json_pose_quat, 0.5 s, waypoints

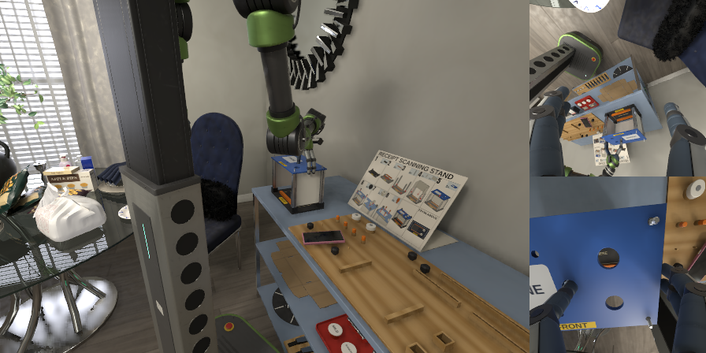R 562 23 209, 0 0 -100, -44 -90 0, 110, tips 0 -63 145, 12 64 147, -12 64 147. L 241 562 392, 16 -29 -94, 88 48 0, 126, tips 0 75 145, 12 -74 147, -12 -74 147. Base. Camera -368 -670 582, 65 67 -34, 71 -70 -2
{"right": {"position": [0.562, 0.023, 0.209], "rotation": [0.002, 0.975, -0.223, -0.002], "gripper": 0.110, "thumb": [0.000, -0.063, 0.145], "index": [0.012, 0.064, 0.147], "middle": [-0.012, 0.064, 0.147]}, "left": {"position": [0.241, 0.562, 0.392], "rotation": [0.145, 0.501, 0.849, -0.086], "gripper": 0.126, "thumb": [0.000, 0.075, 0.145], "index": [0.012, -0.074, 0.147], "middle": [-0.012, -0.074, 0.147]}, "base": [0.000, 0.000, 0.000]}

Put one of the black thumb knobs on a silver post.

{"right": {"position": [0.562, 0.023, 0.223], "rotation": [0.001, 0.975, -0.224, -0.002], "gripper": 0.114, "thumb": [0.000, -0.067, 0.145], "index": [0.012, 0.066, 0.147], "middle": [-0.012, 0.065, 0.147]}, "left": {"position": [0.242, 0.562, 0.392]}}
